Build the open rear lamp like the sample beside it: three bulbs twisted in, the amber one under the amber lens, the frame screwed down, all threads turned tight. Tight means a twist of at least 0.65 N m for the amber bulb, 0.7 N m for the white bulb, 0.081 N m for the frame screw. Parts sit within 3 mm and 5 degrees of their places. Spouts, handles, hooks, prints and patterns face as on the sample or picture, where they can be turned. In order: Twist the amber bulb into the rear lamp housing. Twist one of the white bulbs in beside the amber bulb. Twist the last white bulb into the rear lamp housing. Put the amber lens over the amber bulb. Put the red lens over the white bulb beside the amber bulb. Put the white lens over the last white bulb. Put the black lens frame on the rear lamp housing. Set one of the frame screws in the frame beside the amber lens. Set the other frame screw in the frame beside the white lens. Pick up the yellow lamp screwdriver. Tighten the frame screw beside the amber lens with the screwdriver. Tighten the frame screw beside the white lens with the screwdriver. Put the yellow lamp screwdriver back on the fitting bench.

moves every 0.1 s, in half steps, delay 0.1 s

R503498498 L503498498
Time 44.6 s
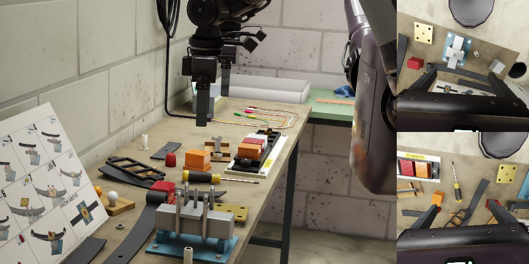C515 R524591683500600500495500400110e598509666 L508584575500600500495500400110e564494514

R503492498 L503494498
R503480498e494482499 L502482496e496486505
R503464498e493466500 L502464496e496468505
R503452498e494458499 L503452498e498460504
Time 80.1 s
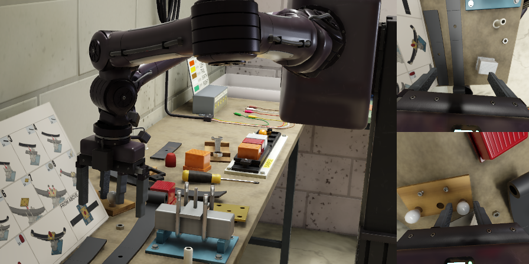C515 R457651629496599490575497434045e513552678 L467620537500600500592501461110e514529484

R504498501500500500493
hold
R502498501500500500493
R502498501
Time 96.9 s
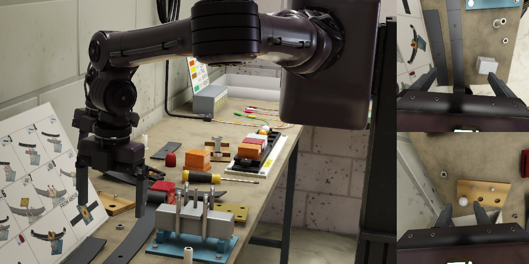C515 R440634650485599496587511453045e515550684 L467620537500600500592501461110e514529484

R486514483500494503500
R495506493
hold
hold
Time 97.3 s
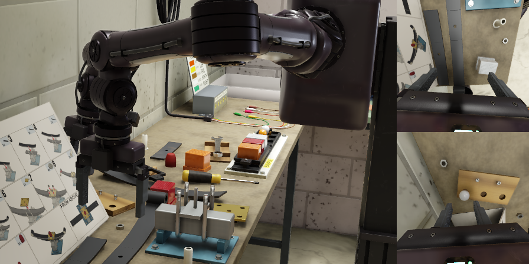C515 R435638645484599495590512458045e512552676 L467620537500600500592501461110e514529484

hold
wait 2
R506500502
R506502505
hold
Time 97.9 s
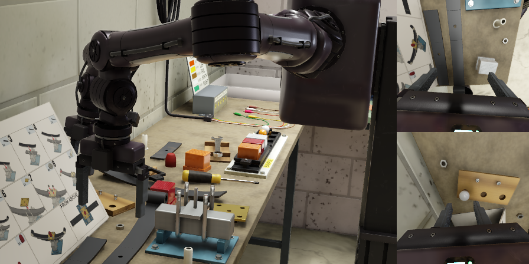C515 R435638645484599496590512457045e512552676 L467620537500600500592501461110e514529484

hold
hold
R504508501
R503520503
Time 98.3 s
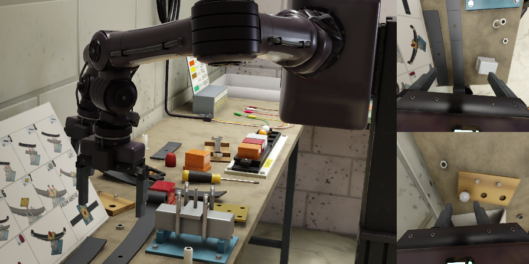C515 R435639645484599495590512457045e513552676 L467620537500600500592501460110e514529484

R505534504
R503540503
R503538503500500500500
R504530501
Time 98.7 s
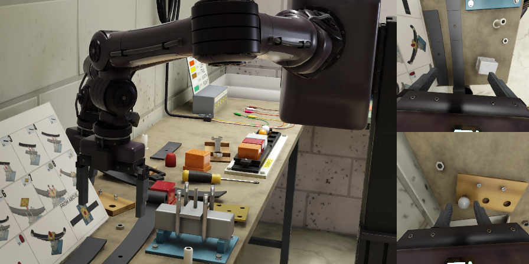C515 R435647646485599495590512457045e513556674 L467620537500600500592501461110e514529484

R504518501
R504510501
hold
hold
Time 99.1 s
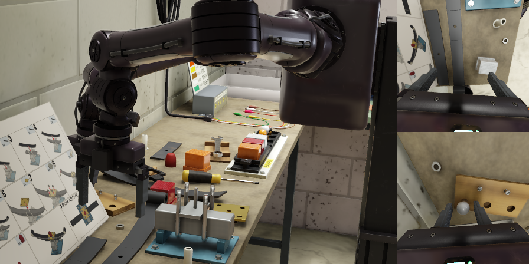C515 R435651646485599496590512457045e513558671 L467620537500600500592501460110e514529484

R506498502500500500493
hold
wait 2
R504498501500500500493
hold
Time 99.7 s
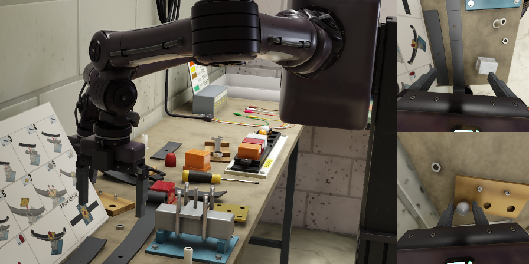C515 R435651646485599496590512458038e513558671 L467620537500600500592501461110e514529484

R504496501500500500493
hold
R504498501500500500493
hold
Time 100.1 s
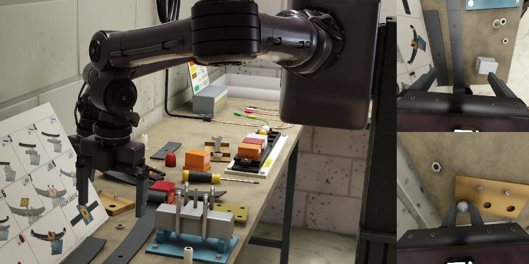C515 R435651646485599496590512458026e512558670 L467620537500600500592501460110e514529484

R507498501499500502493
R506498502499500502504
hold
hold
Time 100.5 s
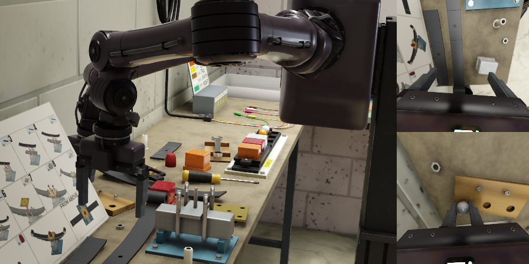C515 R435651646485599495590512457025e513558671 L467620537500600500592501460110e514529484

R504498498
hold
hold
hold
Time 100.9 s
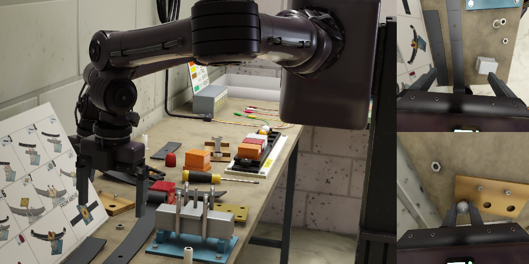C515 R435651645485599495590512458025e513558671 L467620537500600500592501460110e514529484

hold
hold
R506496502
hold
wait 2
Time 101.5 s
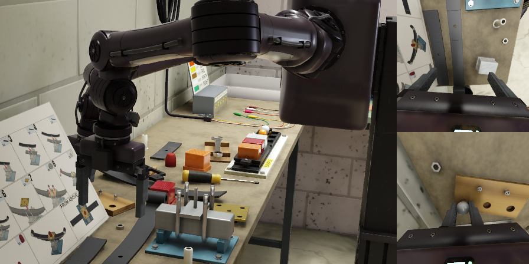C515 R435651646485599495590512457025e513558671 L467620537500600500592501460110e514529484

R504492501
R504486501
R506476502
R507468504
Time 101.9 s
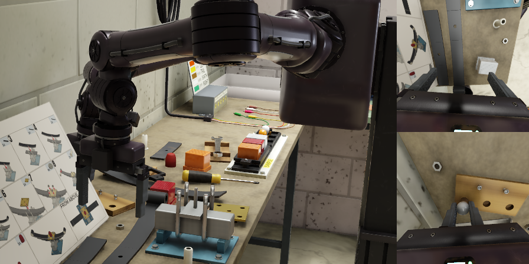C515 R435650645485599495590512458025e513558672 L467620537500600500592501460110e514529484

R512456507501494498500
R518446513504488495500
R529440525505480494500e499460523
R538440535505472491500e503448531
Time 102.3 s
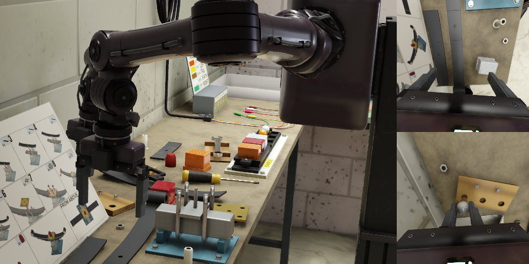C515 R437639647487599496592511464025e513553677 L467620537500600500592501460110e514529484

R549446547506468490500e506440536
R557454553506468487500e510436537
R556460552505470488500e516436534
R551466545503474490500e516446527
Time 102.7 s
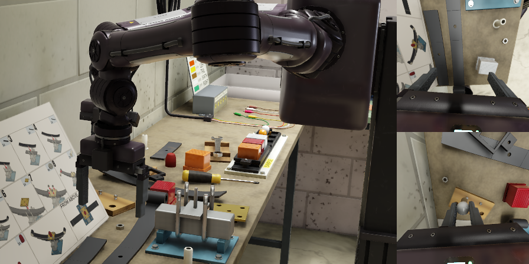C515 R448628658495600499599505487025e516540687 L467620537500600500592501461110e514529484

R537474531502480491500e511462515
R523484519501488496500
R511490509
R505496504501500498500
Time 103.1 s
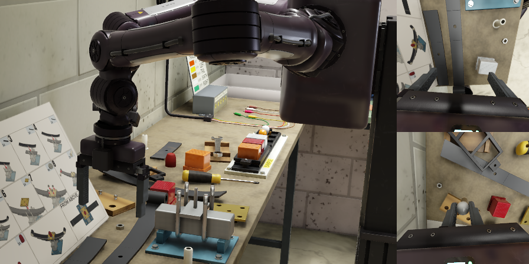C515 R454623664500600500600500500025e519531692 L467620537500600500592501461110e514529484

hold
hold
hold
hold
B500496500
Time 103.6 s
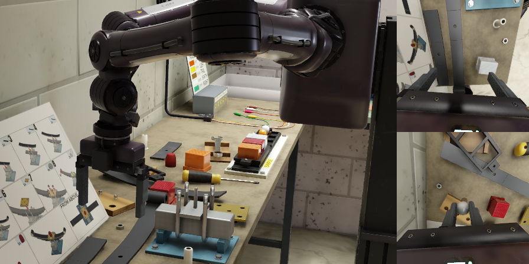C515 R454623664501600500600499500025e519530692 L467620537500600500592501460110e514529484

B500486500
B500472500
B500459500
B500449500
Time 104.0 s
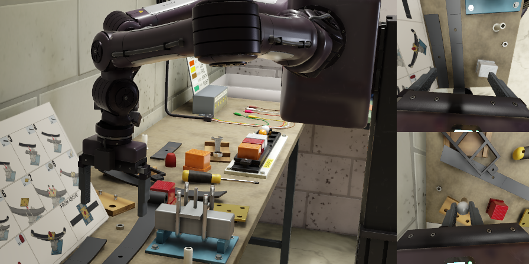C515 R455623668501600501600499500025e521531698 L469621541500600501592501461110e516529490

B500444500
B500443500
B500447500
R501498490 B500456500
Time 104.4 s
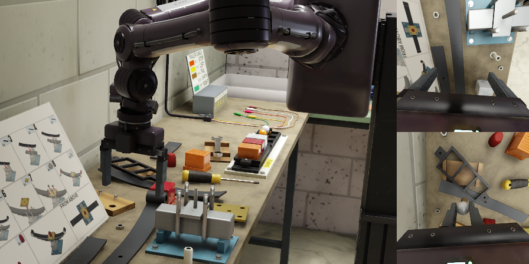C515 R462623694500600500600500500025e527531721 L476620567499600500592500460110e522529513

B500467500
B500480500
hold
hold
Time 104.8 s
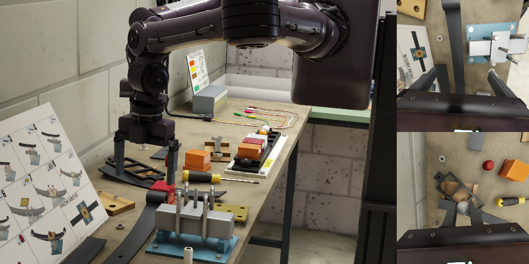C515 R466623709500600500600500500025e531531736 L480620582499600500592500460110e526529528

R510498501 B500500500
R521500515500496500500
R539504541497494500500
R556506561496492502500
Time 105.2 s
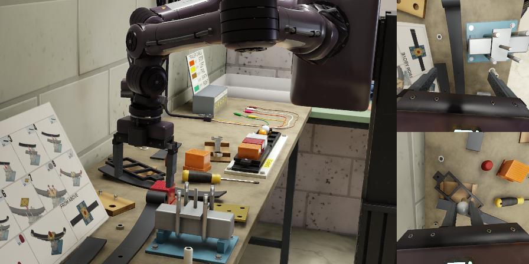C515 R468623708500600501600500501025e532530738 L479621580500600501592501461110e526529528

R568506568496490502500
R574504568497488500500
R574504567497488500500
R575504569497488500500e573494556
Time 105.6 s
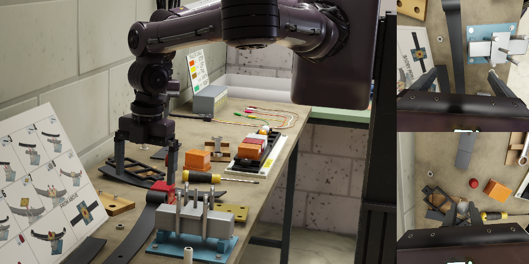C515 R482625723499600498600501508025e545530754 L480620582500600500592501460110e526529528

R577506573497486500500
R576506572497486500500
R577506573497488500500
R577506573497488500500
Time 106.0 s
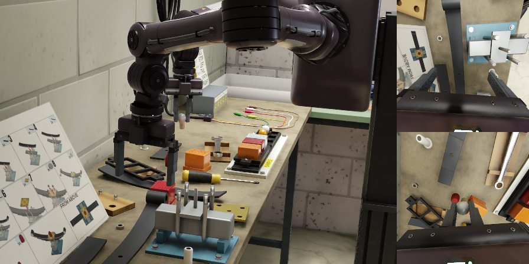C515 R498626738499600496598502519025e563530766 L479620581500600501592501461110e526530528

R576504572497488503500
R576504572497488503500
R576502572497488500500e584510516
R574502570497488500500e574512508
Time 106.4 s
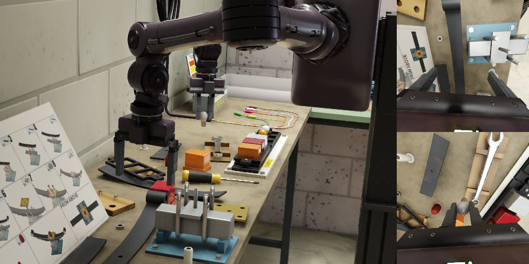C515 R515627755498600493596504528025e584533773 L480620581500600500592501461110e526529528

R574500570499488502500
R576500572499488502500
R575498569497488503500
R575498569497486503500
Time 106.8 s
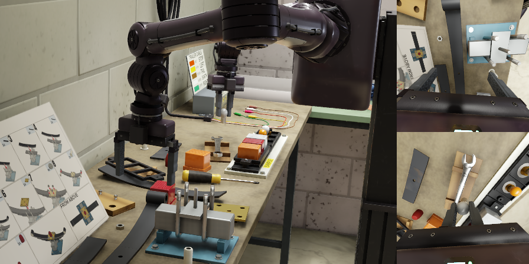C515 R531628771498600491593506536025e603538774 L480620581500600500592500461110e526529528

R576498572497486500500
R574498570497488500500
R575500569499488502500e540508489
R575500569499488502500e531496492
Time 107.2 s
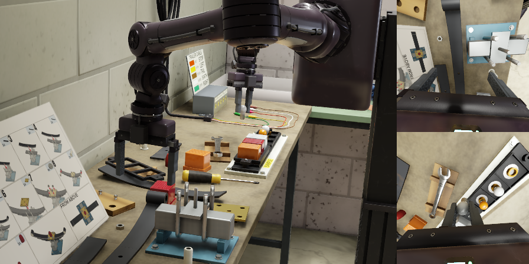C515 R546628784497599488589508544025e617543771 L480620582500600500592501461110e526529528

R572508566499488502500e521488494
R566518561499488502500e510486498
R557528553499488502500e499486502
R545534543500490503500
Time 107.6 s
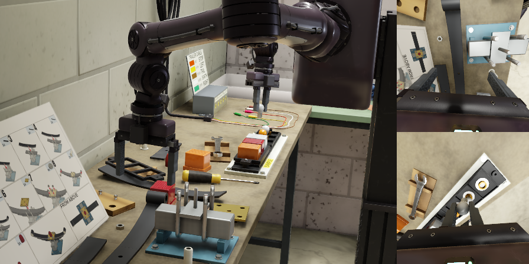C515 R564630801497599486584510553025e622542770 L480620582500600500592501461110e526529528

R529530527500492503500
R517520514
R510508503500498500500
R504500498
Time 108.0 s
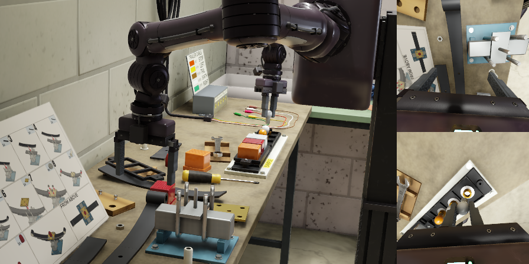C515 R571637809496599485581512558025e621541770 L480620582500600500592501461110e526529528

hold
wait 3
R498498496
R498498493
R498498493
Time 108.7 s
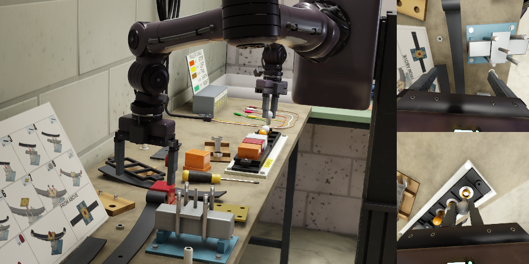C515 R571637809496599485581512558025e621541770 L480620582500600500592501461110e526529528

hold
hold
hold
R503500500
R504506501
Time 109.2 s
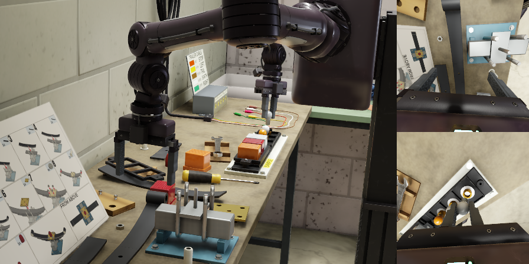C515 R570637808496599485581512558025e621541770 L480620582500600500592501461110e526529528

R504510501
R506512502
R506512502
R503508503
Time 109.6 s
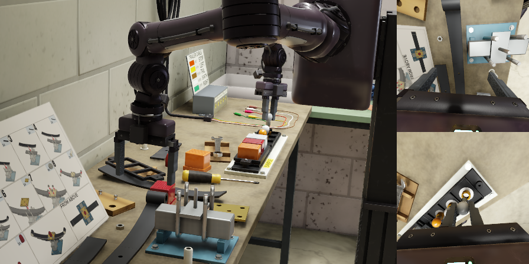C515 R571639809496599485581512558025e620541770 L480620582500600500592501461110e526529528

hold
hold
hold
R501502496500500500490
R501508496
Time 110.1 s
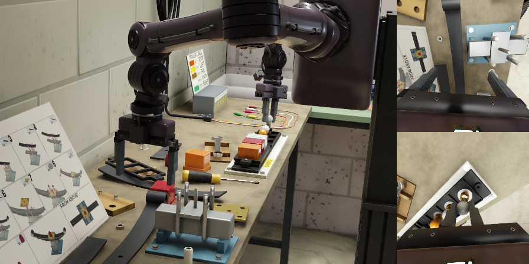C515 R571641810496599485581512558025e619541771 L480620582500600500592501461110e526529528

R501510498
R501510498
R503508497
R503506497
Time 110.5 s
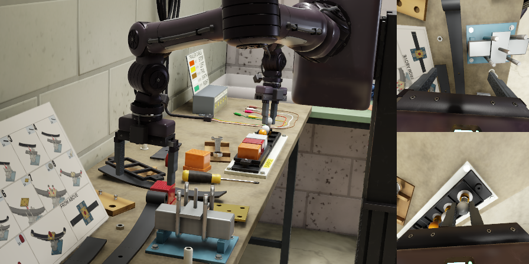C515 R571643810497599484581512558024e618541771 L480620582500600500592501461110e526529528

hold
hold
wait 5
R503504500
R503510500
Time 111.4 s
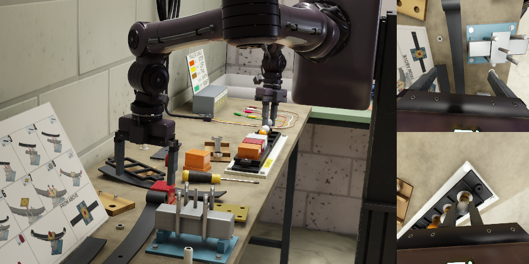C515 R571644809496599484581512558024e618541771 L480620582500600500592501461110e526529528

R503510500
R503506500500504500500
R504502498500516500500
R503500500502530501500
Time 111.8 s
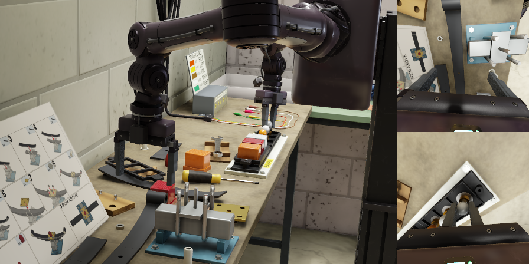C515 R571646809496599484581512557024e617541771 L480620582500600500592501461110e526529528

R503498500500538500500
R503498500500540500500
R503498500500538500500
R503498500500538500500
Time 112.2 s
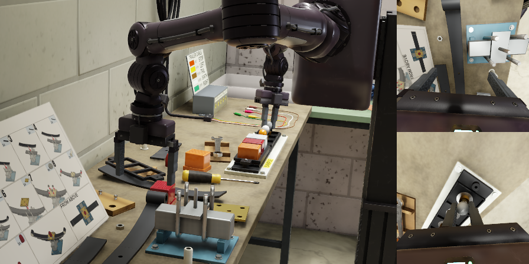C515 R571646809492599486593512534024e620541771 L480620582500600500592501461110e526529528

R503498500500540500500
R503498500500540500500
R503498500500538500500
R503498500500538500500e512506495
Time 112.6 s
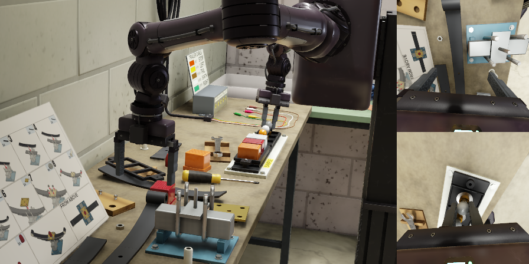C515 R571646809489599489599512506024e623540769 L480620582500600500592501461110e526529528

R503498500500538500500
R503498500500538500500
R504498501500540500500
R504498501500540500500
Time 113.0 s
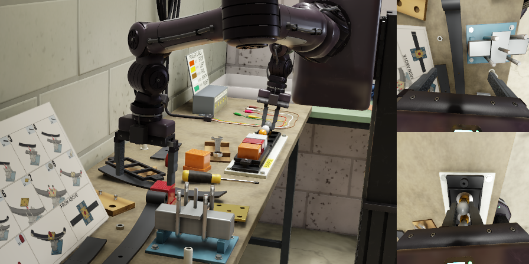C515 R571646810486599492597512478024e626541768 L480620582500600500592501461110e526529528

R504498501500538500500
R504498501500538500500
R504498501500540500500e512510492
R504498501500540500500
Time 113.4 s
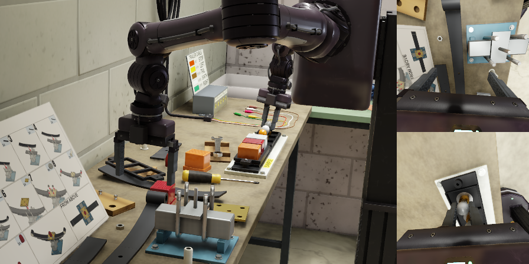C515 R571646810484599496588512454024e629541767 L480620581500600500592501461110e526529528

R504498501500540500500
R504498501500540500500
R504496501500540500500
R504496501500540500500
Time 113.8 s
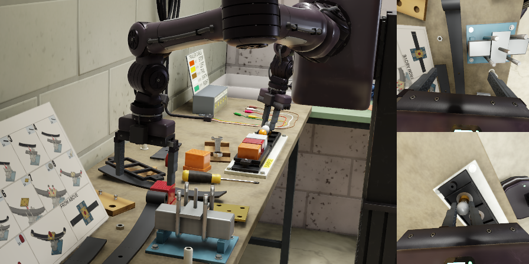C515 R571647810484599501569512428024e631543765 L480620582500600500592501461110e526529528

R504496501500542500500
R506496500500542500500
R504496501500544500500
R506496500500542500500
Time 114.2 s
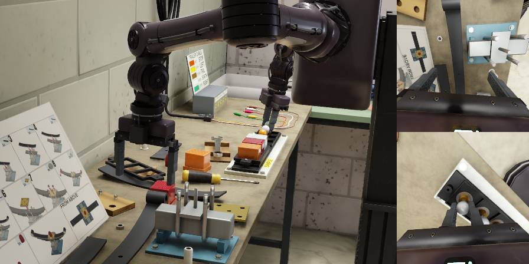C515 R570647810484599506547512412025e633543765 L480620582500600500592500461110e526529528

R506496500498530499500
R503496500498516499500
hold
hold
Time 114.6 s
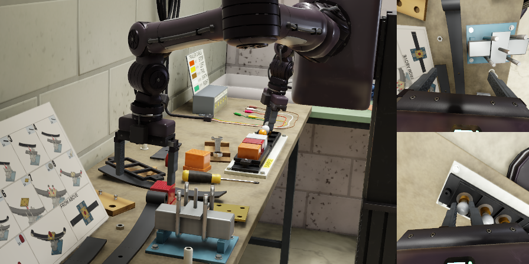C515 R571646810486599508531512406024e633543764 L480620582500600500592501461110e526529528

R503496500500504500517
R504496498500500500500
hold
hold
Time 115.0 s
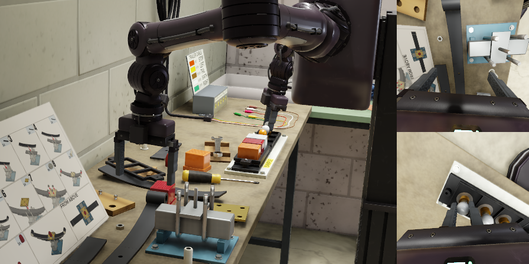C515 R571646810486599508531512406025e633543764 L480620582500600500592500461110e526529528

R501496498
hold
hold
hold
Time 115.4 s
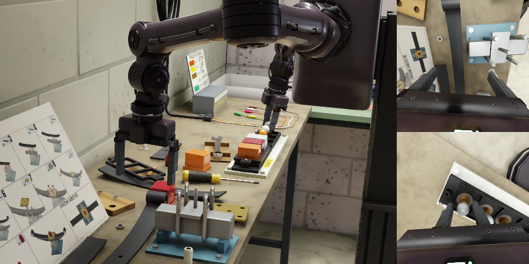C515 R571646810486599508530512405041e633543764 L480620582499600500592501460110e526529528

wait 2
R500498497
R500498497500500500460
R500498497
hold
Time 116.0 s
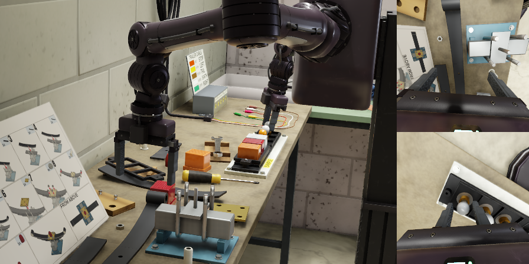C515 R571646810486599508530512405041e633543764 L480620582500600500592501461110e526529528

hold
hold
hold
R501498498500502500500e503510497
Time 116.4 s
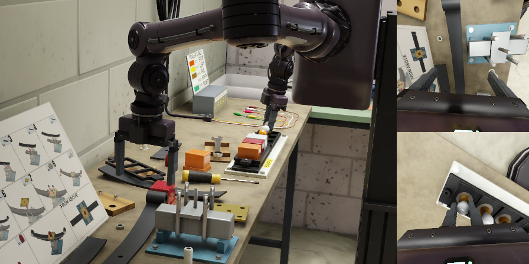C515 R571646810486599508530512405024e633543765 L480620582500600500592501461110e526529528

R501498498500510500500e501508498
R501498498500520500500
R501498498500530500500
R501498498500530500500
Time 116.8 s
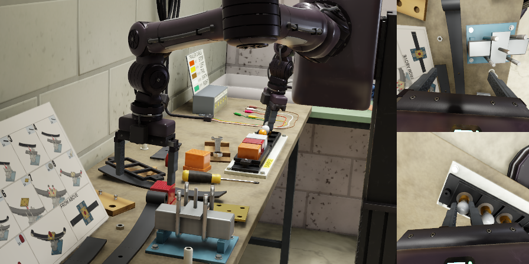C515 R571646810487599509525512404024e633544764 L480620582499600500592501461110e526529528

R503498500500520500500
hold
hold
R501496498500504500517
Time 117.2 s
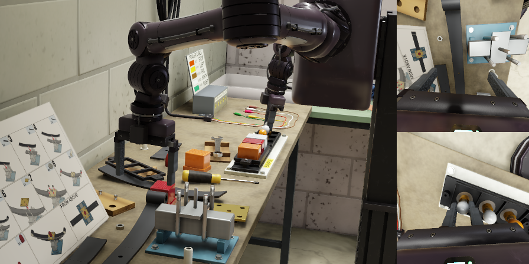C515 R571646810488599511515513402025e633544764 L480620582500600500592501461110e526529528

R501496498500502500500
R501496498500502500500
hold
hold
